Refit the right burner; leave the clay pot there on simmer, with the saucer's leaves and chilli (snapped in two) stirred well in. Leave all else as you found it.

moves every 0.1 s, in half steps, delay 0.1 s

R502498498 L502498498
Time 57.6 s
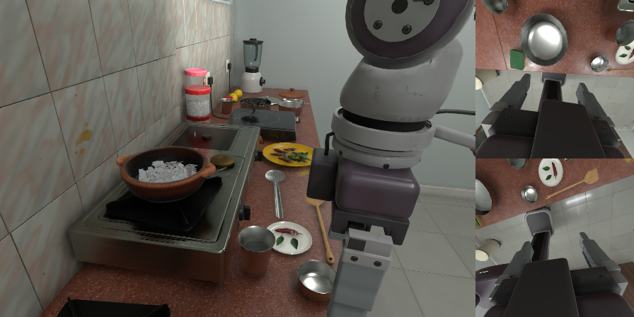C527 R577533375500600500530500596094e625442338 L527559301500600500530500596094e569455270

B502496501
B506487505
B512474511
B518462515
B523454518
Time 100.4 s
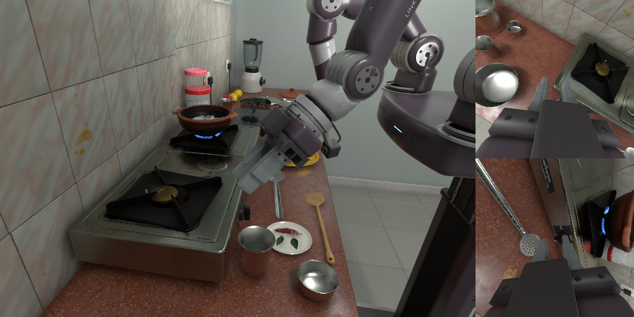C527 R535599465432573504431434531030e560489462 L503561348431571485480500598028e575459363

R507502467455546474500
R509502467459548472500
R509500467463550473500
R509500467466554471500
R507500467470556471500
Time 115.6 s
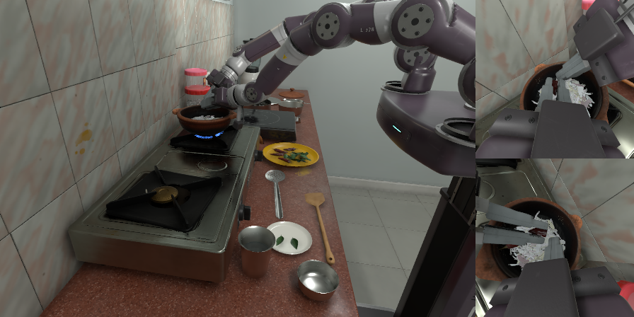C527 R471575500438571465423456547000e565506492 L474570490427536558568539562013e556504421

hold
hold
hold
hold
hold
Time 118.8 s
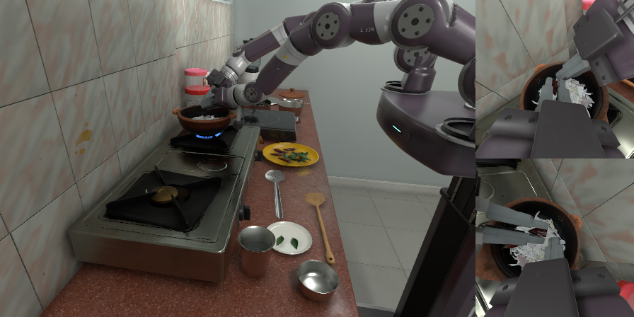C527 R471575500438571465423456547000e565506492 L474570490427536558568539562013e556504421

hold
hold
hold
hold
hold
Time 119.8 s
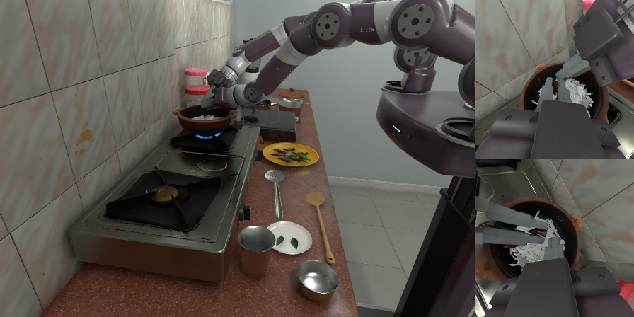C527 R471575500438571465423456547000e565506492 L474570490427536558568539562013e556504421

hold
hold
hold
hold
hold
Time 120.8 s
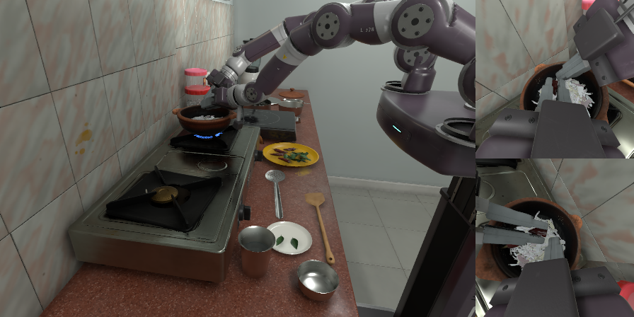C527 R471575500438571465423456547000e565506492 L474570490427536558568539562013e556504421

hold
hold
hold
hold
hold
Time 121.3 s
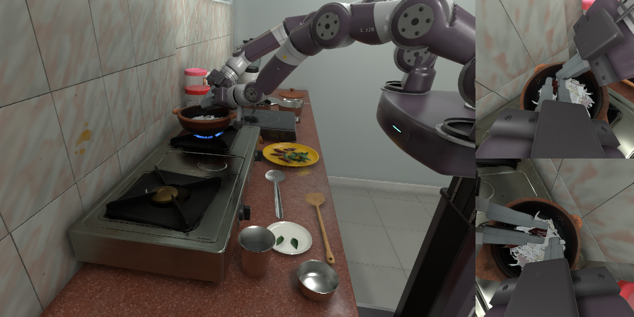C527 R471575500438571465423456547000e565506492 L474570490427536558568539562013e556504421

hold
hold
hold
hold
hold
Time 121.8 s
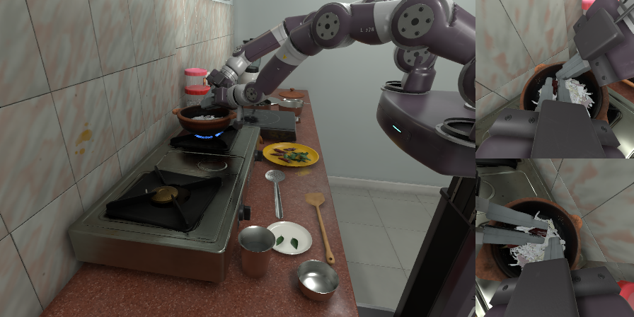C527 R471575500438571465423456547000e565506492 L474570490427536558568539562013e556504421

hold
hold
hold
hold
hold
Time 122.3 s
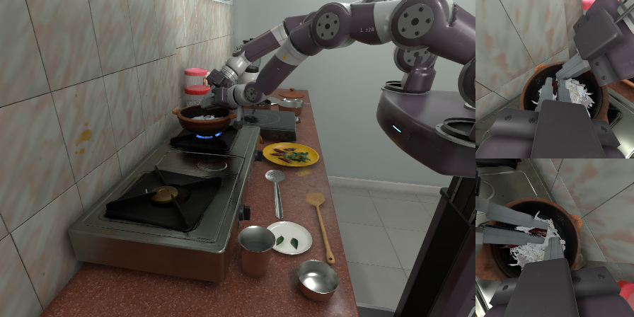C527 R471575500438571465423456547000e565506492 L474570490427536558568539562013e556504421

hold
hold
hold
hold
hold
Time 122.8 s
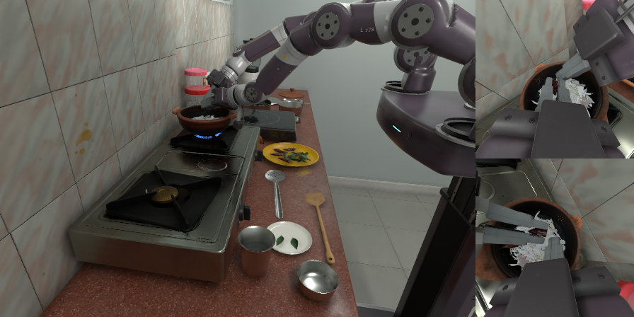C527 R471575500438571465423456547000e565506492 L474570490427536558568539562013e556504421

hold
hold
hold
hold
hold
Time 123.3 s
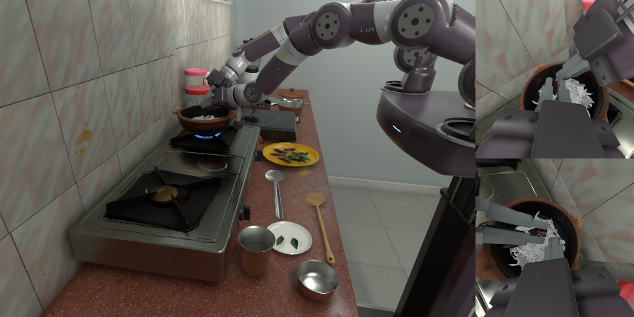C527 R471575500438571465423456547000e565506492 L474570490427536558568539562013e556504421

hold
hold
hold
hold
hold
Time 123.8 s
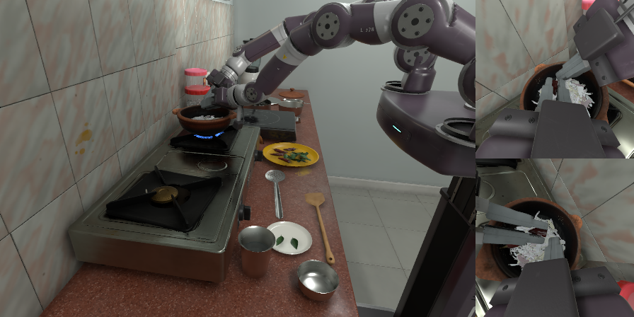C527 R471575500438571465423456547000e565506492 L474570490427536558568539562013e556504421

hold
hold
hold
hold
hold
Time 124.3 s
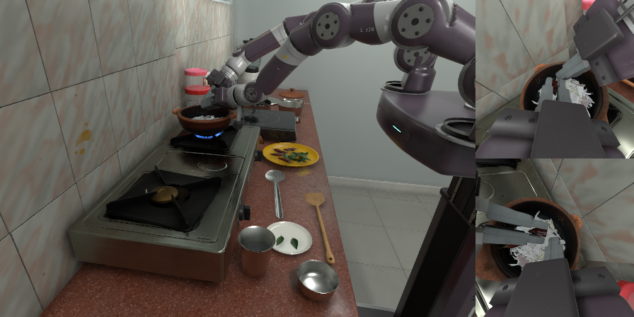C527 R471575500438571465423456547000e565506492 L474570490427536558568539562013e556504421

hold
hold
hold
hold
hold
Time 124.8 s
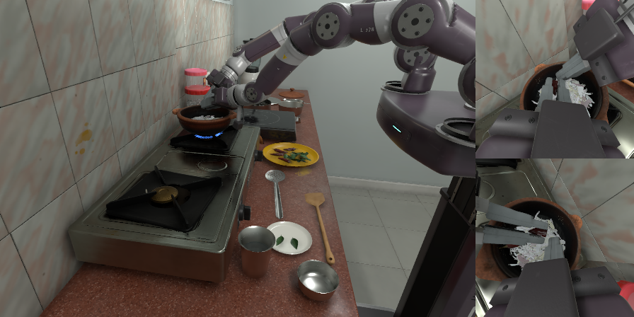C527 R471575500438571465423456547000e565506492 L474570490427536558568539562013e556504421

hold
hold
hold
hold
hold
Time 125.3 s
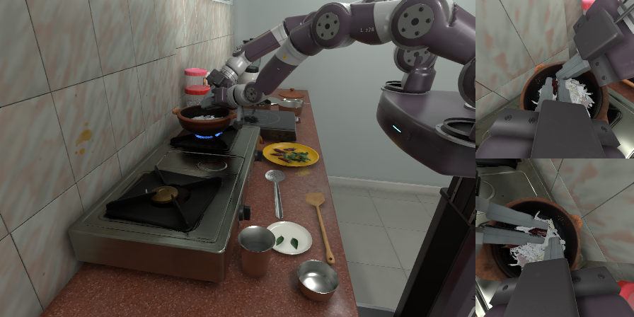C527 R471575500438571465423456547000e565506492 L474570490427536558568539562013e556504421

hold
hold
hold
hold
hold
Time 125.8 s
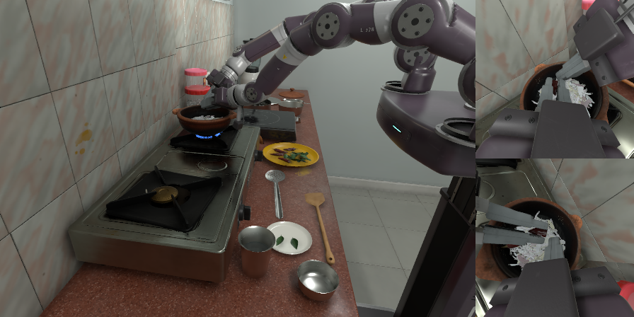C527 R471575500438571465423456547000e565506492 L474570490427536558568539562013e556504421

hold
hold
hold
hold
hold
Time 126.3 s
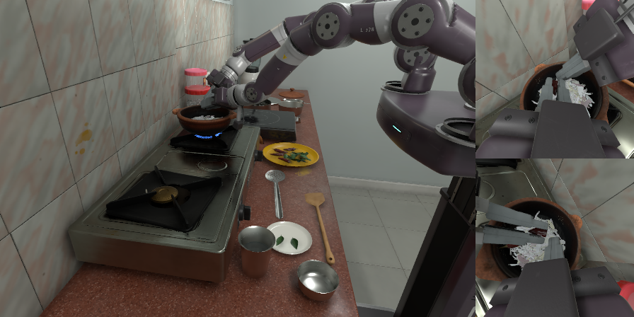C527 R471575500438571465423456547000e565506492 L474570490427536558568539562013e556504421

hold
hold
hold
hold
hold
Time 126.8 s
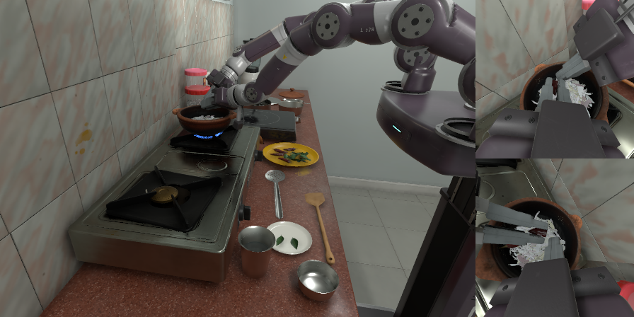C527 R471575500438571465423456547000e565506492 L474570490427536558568539562013e556504421

hold
hold
hold
hold
hold
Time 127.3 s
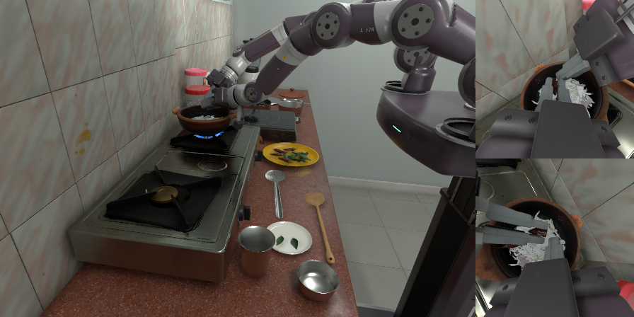C527 R471575500438571465423456547000e565506492 L474570490427536558568539562013e556504421

hold
hold
hold
hold
hold
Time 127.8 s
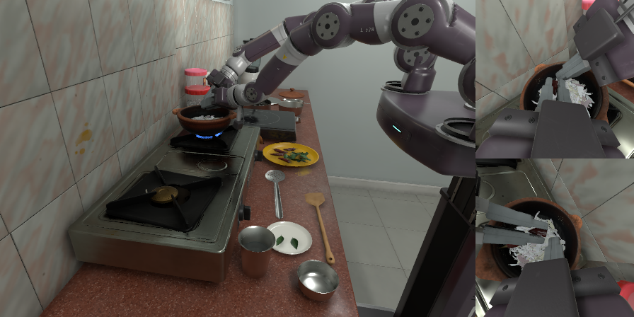C527 R471575500438571465423456547000e565506492 L474570490427536558568539562013e556504421

hold
hold
hold
hold
hold
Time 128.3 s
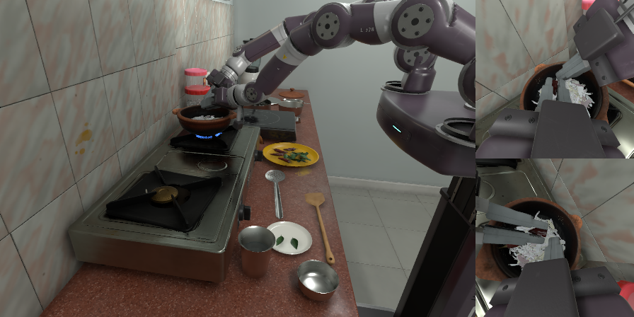C527 R471575500438571465423456547000e565506492 L474570490427536558568539562013e556504421

hold
hold
hold
hold
hold
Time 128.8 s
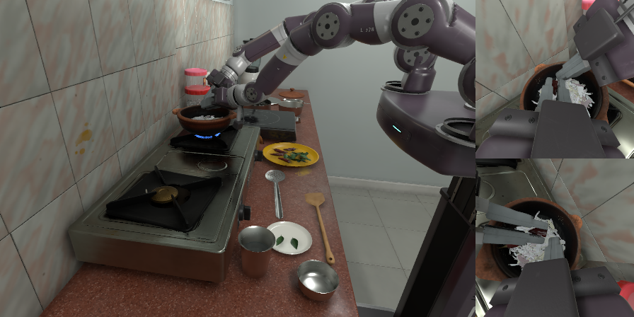C527 R471575500438571465423456547000e565506492 L474570490427536558568539562013e556504421

hold
hold
hold
hold
hold
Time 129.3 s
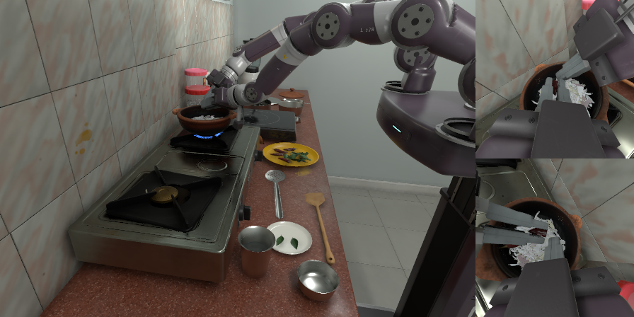C527 R471575500438571465423456547000e565506492 L474570490427536558568539562013e556504421

hold
hold
hold
hold
hold
hold
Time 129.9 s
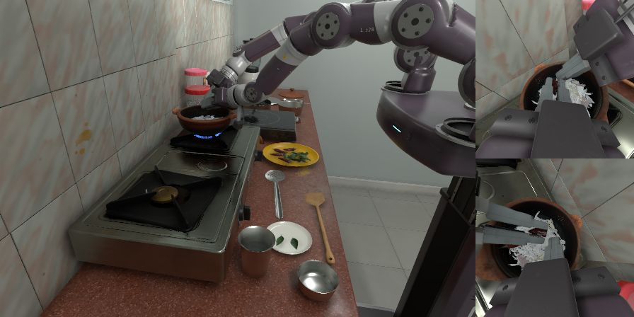C527 R471575500438571465423456547000e565506492 L474570490427536558568539562013e556504421

hold
hold
hold
hold
hold
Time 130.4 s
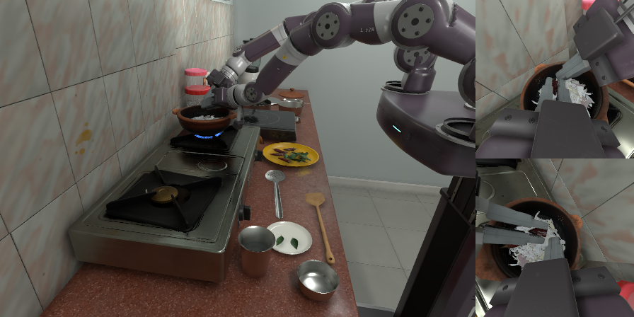C527 R471575500438571465423456547000e565506492 L474570490427536558568539562013e556504421

hold
hold
hold
hold
hold
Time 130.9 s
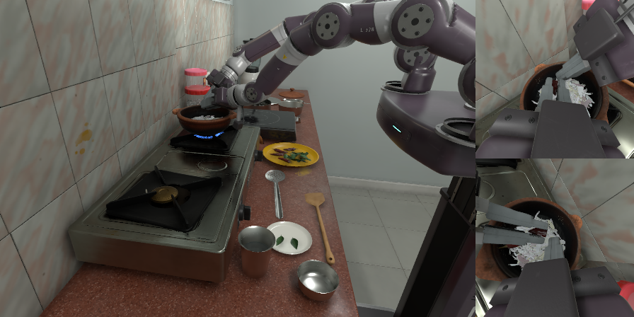C527 R471575500438571465423456547000e565506492 L474570490427536558568539562013e556504421

hold
hold
hold
hold
hold
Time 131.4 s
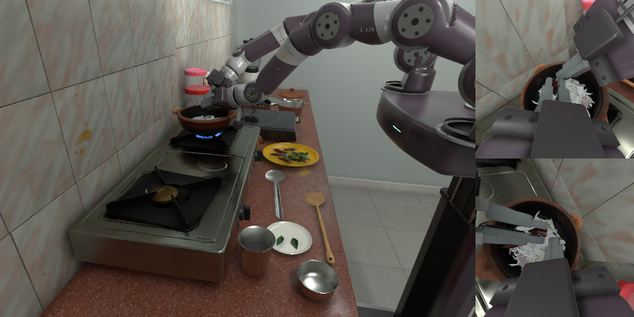C527 R471575500438571465423456547000e565506492 L474570490427536558568539562013e556504421

hold
hold
hold
hold
hold
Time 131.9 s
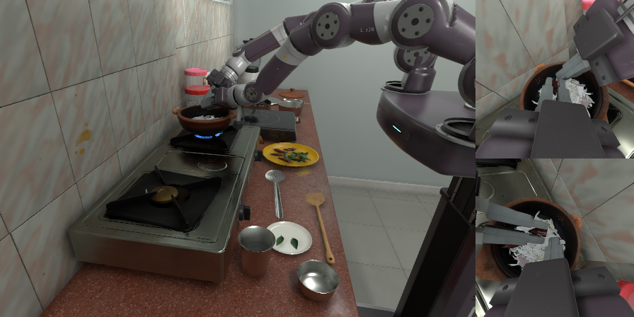C527 R471575500438571465423456547000e565506492 L474570490427536558568539562013e556504421

hold
hold
hold
hold
hold
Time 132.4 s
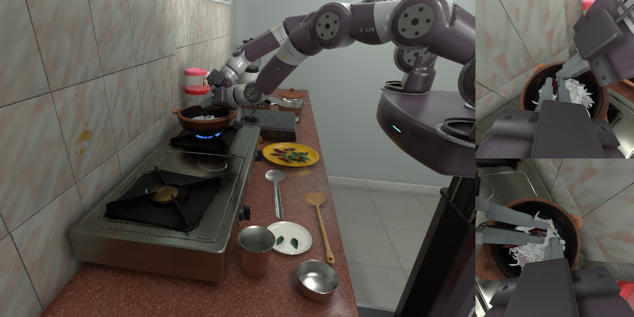C527 R471575500438571465423456547000e565506492 L474570490427536558568539562013e556504421

hold
hold
hold
hold
hold
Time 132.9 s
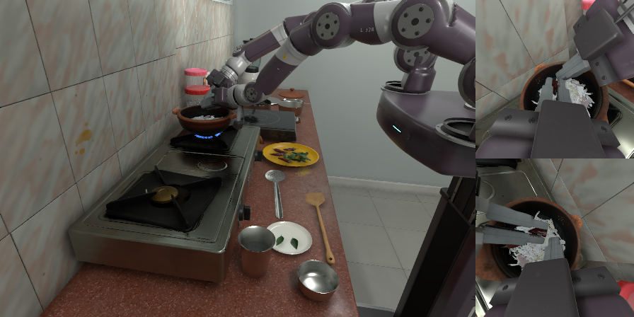C527 R471575500438571465423456547000e565506492 L474570490427536558568539562013e556504421

hold
hold
hold
hold
hold
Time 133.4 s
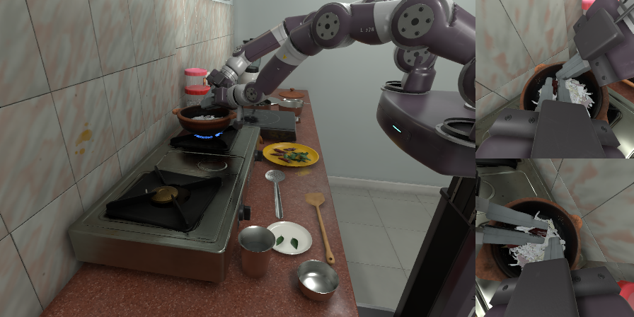C527 R471575500438571465423456547000e565506492 L474570490427536558568539562013e556504421

hold
hold
hold
hold
hold
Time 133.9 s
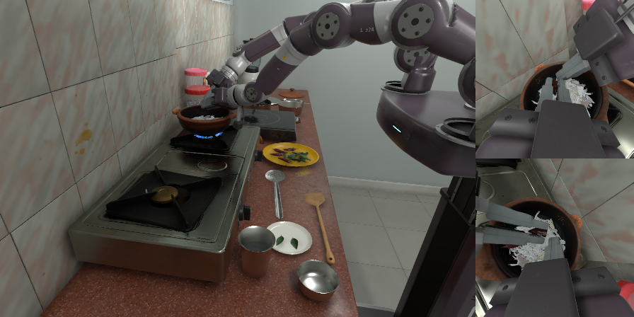C527 R471575500438571465423456547000e565506492 L474570490427536558568539562013e556504421

hold
hold
hold
hold
hold
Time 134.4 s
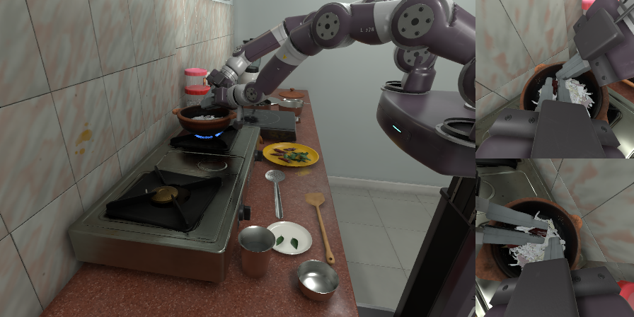C527 R471575500438571465423456547000e565506492 L474570490427536558568539562013e556504421

hold
hold
hold
hold
hold
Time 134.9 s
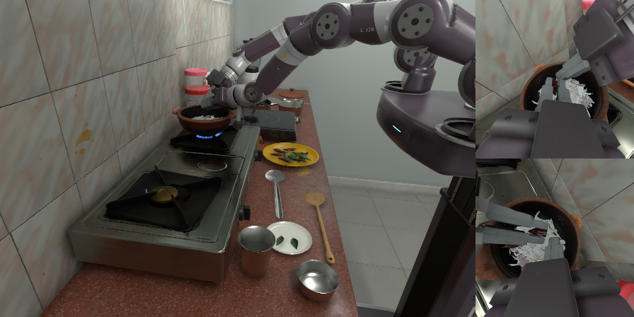C527 R471575500438571465423456547000e565506492 L474570490427536558568539562013e556504421

hold
hold
hold
hold
hold
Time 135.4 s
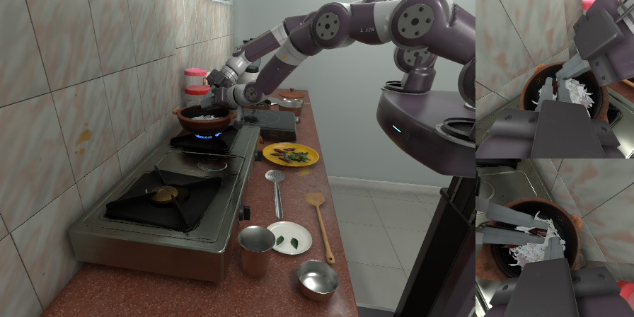C527 R471575500438571465423456547000e565506492 L474570490427536558568539562013e556504421

hold
hold
hold
hold
hold
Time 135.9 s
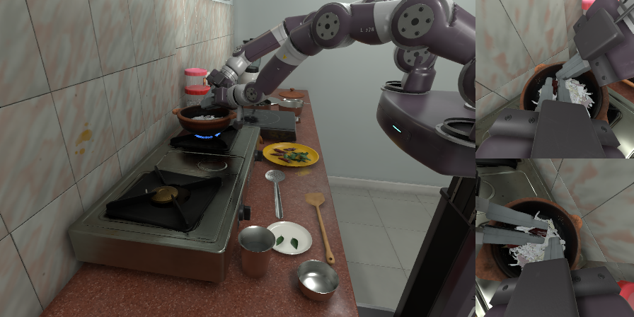C527 R471575500438571465423456547000e565506492 L474570490427536558568539562013e556504421

hold
hold
hold
hold
hold
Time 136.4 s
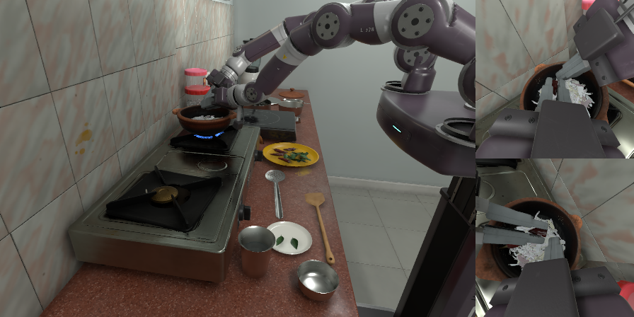C527 R471575500438571465423456547000e565506492 L474570490427536558568539562013e556504421

hold
hold
hold
hold
hold
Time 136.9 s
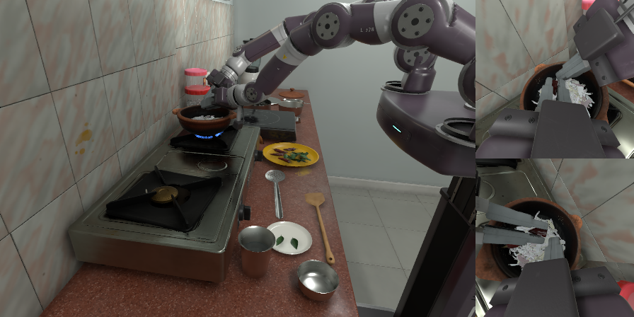C527 R471575500438571465423456547000e565506492 L474570490427536558568539562013e556504421

hold
hold
hold
hold
hold
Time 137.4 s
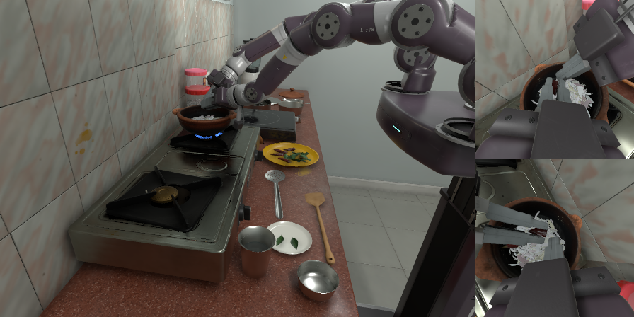C527 R471575500438571465423456547000e565506492 L474570490427536558568539562013e556504421

hold
hold
hold
hold
hold
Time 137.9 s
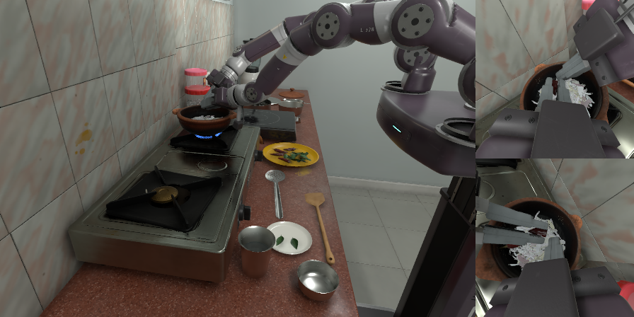C527 R471575500438571465423456547000e565506492 L474570490427536558568539562013e556504421

hold
hold
hold
hold
hold
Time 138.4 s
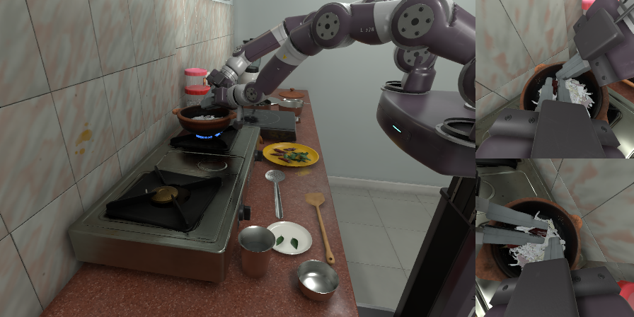C527 R471575500438571465423456547000e565506492 L474570490427536558568539562013e556504421

hold
hold
hold
hold
hold
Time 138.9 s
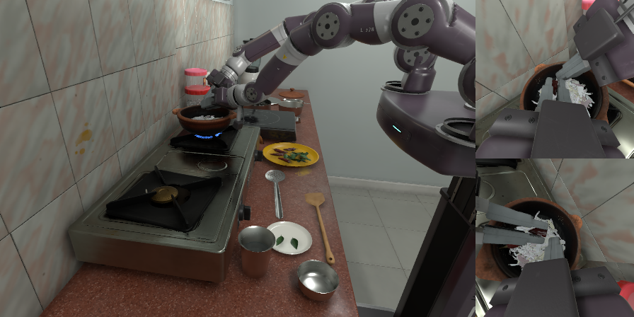C527 R471575500438571465423456547000e565506492 L474570490427536558568539562013e556504421

hold
hold
hold
hold
hold
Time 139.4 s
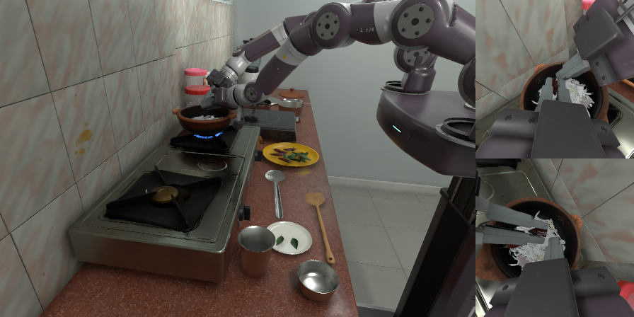C527 R471575500438571465423456547000e565506492 L474570490427536558568539562013e556504421

hold
hold
hold
hold
hold
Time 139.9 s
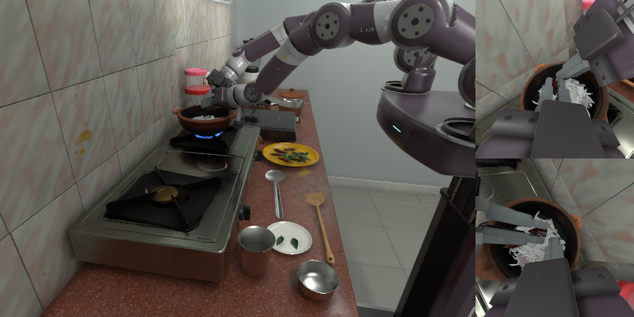C527 R471575500438571465423456547000e565506492 L474570490427536558568539562013e556504421

hold
hold
hold
hold
hold
hold
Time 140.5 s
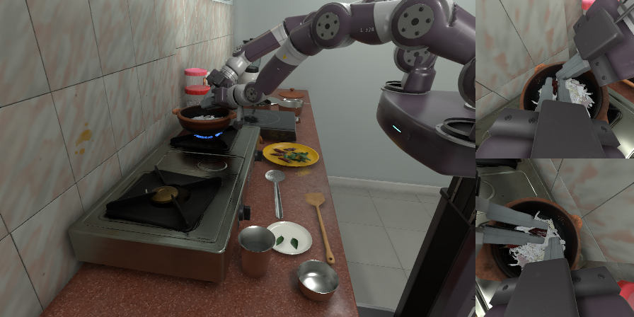C527 R471575500438571465423456547000e565506492 L474570490427536558568539562013e556504421

hold
hold
hold
hold
hold
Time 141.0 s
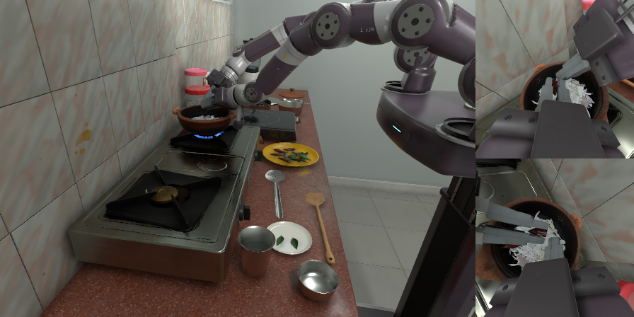C527 R471575500438571465423456547000e565506492 L474570490427536558568539562013e556504421

hold
hold
hold
hold
hold
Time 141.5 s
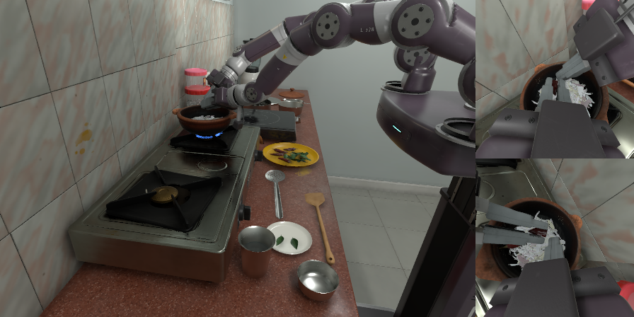C527 R471575500438571465423456547000e565506492 L474570490427536558568539562013e556504421

hold
hold
hold
hold
hold
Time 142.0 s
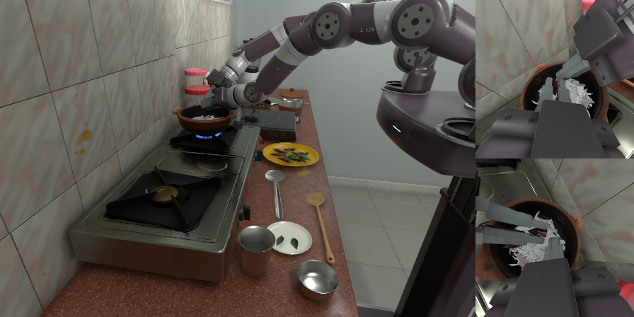C527 R471575500438571465423456547000e565506492 L474570490427536558568539562013e556504421

hold
hold
hold
hold
hold
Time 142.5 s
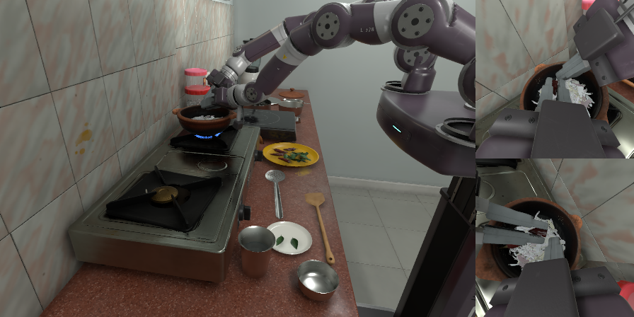C527 R471575500438571465423456547000e565506492 L474570490427536558568539562013e556504421

hold
hold
hold
hold
hold
